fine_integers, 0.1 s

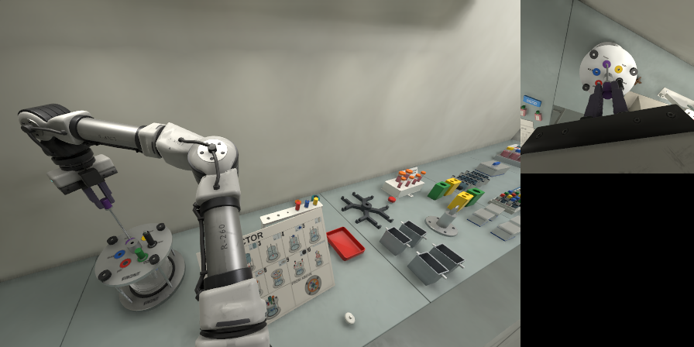R 743 258 361, -1 0 -100, 62 -78 0, 16. Base. Camera 253 -30 700, 78 -28 -56, -34 -94 0
74277,25801,36130,29661,10342,-158,1600,0,0,0

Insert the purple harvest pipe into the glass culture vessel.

74183,25836,35830,29655,10347,-158,0,-8,5,0
